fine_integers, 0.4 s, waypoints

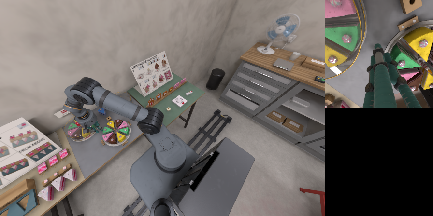R 587 210 41, 0 0 -100, 25 -97 0, 20. Base. Camera -6 117 799, 43 -42 -80, -70 -72 0
58700,21002,4079,-31134,-3894,-55,2002,0,0,0

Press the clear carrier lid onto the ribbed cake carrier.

60389,17661,12154,-31114,-3890,-110,5005,0,-1,1
